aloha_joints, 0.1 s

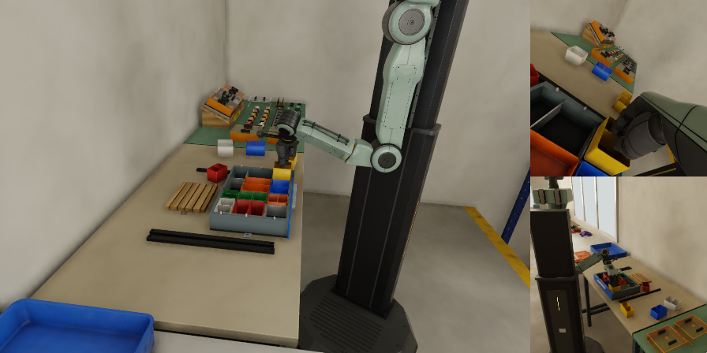R joints 60 -8 119 -44 -107 77, 119 -356 109, -7 -4 -100, -89 -46 8, 0, tips 19 49 148, 30 65 150, 8 66 150, -14 52 68. Torso joints 752. Base. Camera 1176 304 653, -74 -52 -43, -59 81 4
[1.054, -0.134, 2.080, -0.770, -1.871, 1.344, 0.00, 0.019, 0.049, 0.148, 0.030, 0.065, 0.150, 0.008, 0.066, 0.150, -0.014, 0.052, 0.068, 0.752, 0.000, 0.000, 0.000]

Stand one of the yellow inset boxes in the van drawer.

[1.054, -0.141, 2.052, -0.763, -1.846, 1.370, 0.00, 0.021, 0.064, 0.143, 0.029, 0.057, 0.147, 0.008, 0.060, 0.147, -0.014, 0.052, 0.068, 0.752, 0.000, 0.000, 0.000]
